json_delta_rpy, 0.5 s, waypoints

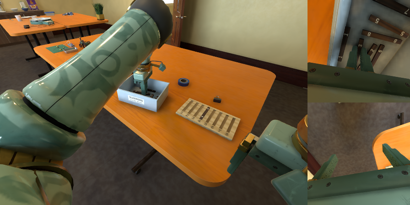R 438 -2 887, 0 -1 -100, 0 100 -1, 110. L 582 519 758, 0 0 -100, -87 -49 0, 9. Camera 240 64 1147, 52 58 -63, 75 -66 0

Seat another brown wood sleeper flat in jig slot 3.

{"right": {"position": {"x": 0.1, "y": 0.1, "z": -0.1}}, "left": {"position": {"x": 3.4, "y": -7.5, "z": 25.1}, "rotation": {"roll": 0.3, "pitch": -0.2, "yaw": 0.6}, "grip": 0.06}}
